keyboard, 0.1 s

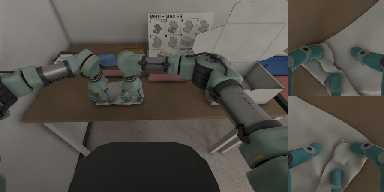R -59 518 435, 1 99 14, 0 14 -99, 54, tips 0 -35 147, 30 18 146, -30 17 147. L -213 517 433, 0 99 14, -1 -14 99, 53, tips 0 35 146, 30 -17 146, -30 -18 147. Base. Head 0 50. Camera 537, 0 77 64, 100 0 0

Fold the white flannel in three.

R> w2 L> w2
